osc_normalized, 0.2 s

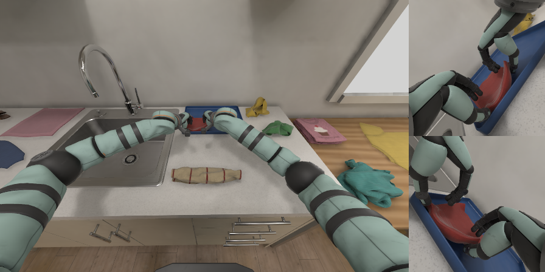R 692 -10 944, 33 15 -93, 89 29 36, 25, tips 13 21 105, 18 58 105, 4 59 105. L 669 76 950, 34 -16 -93, -89 26 -37, 25, tips 13 -21 104, 18 -59 105, 3 -59 105. Base. Head 0 35. Camera 154 0 1364, 73 0 -68, 0 -100 0

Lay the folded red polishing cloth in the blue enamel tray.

[-0.034, 0.003, 0.020, 0.000, 0.000, 0.000, 0.32, 0.000, 0.000, 0.000, 0.000, 0.006, 0.000, 0.000, 0.000, 0.000, -0.012, 0.001, 0.028, 0.000, 0.000, 0.000, 0.28, 0.000, 0.000, 0.000, 0.000, 0.000, 0.000, 0.000, 0.000, 0.000, 0.000, 0.000, 0.000, 0.000, 0.000]
